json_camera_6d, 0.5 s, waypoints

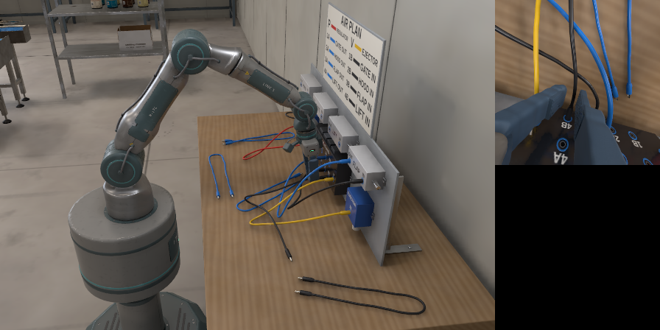R 214 31 1504, 18 84 51, -13 -49 86, 20. Base. Camera 1663, -1 -87 -50
{"arm": {"position": [0.214, 0.031, 1.504], "rotation": [-0.976, 0.218, -0.023, -0.130, -0.492, 0.861], "gripper": 0.020}, "base": [0.000, 0.000, 0.000]}

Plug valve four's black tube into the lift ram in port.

{"arm": {"position": [0.165, -0.052, 1.410], "rotation": [-0.981, 0.077, 0.178, 0.107, -0.552, 0.827], "gripper": 0.044}, "base": [0.000, 0.000, 0.000]}
